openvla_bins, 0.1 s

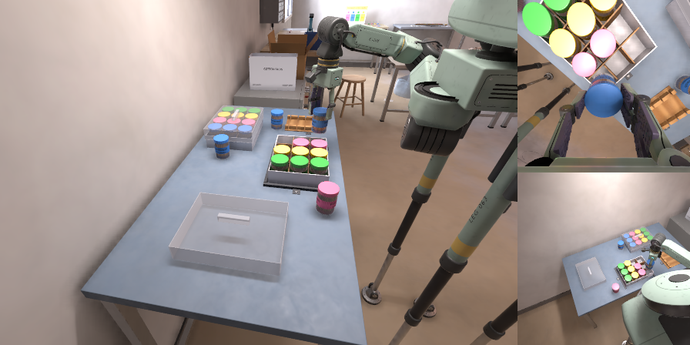R 217 -210 868, 1 81 58, -57 -47 67, 54. Base. Camera 506, -1 -82 -58

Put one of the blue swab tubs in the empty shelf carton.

128 131 130 128 128 128 111 128 128 128
